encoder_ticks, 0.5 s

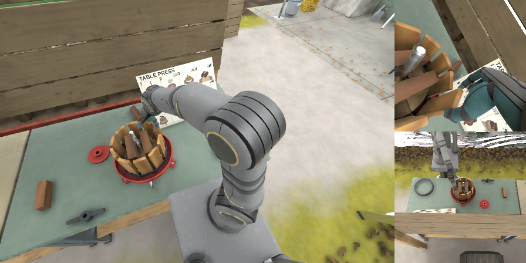R joints -46 5 -23 118 -6 25 6, 455 164 231, -4 -10 -99, 93 35 -7, 29, tips 13 11 104, 12 67 105, 5 38 53. Torso joints 586. Base. Camera 7 135 747, 54 -20 -82, -34 -94 0
1529,2105,1784,3391,1974,2327,2114,29,13,11,104,12,67,105,5,38,53,586,0,0,2048

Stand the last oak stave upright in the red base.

1500,2130,1773,3401,1910,2300,2204,13,13,22,103,13,55,104,5,38,53,586,0,0,2048
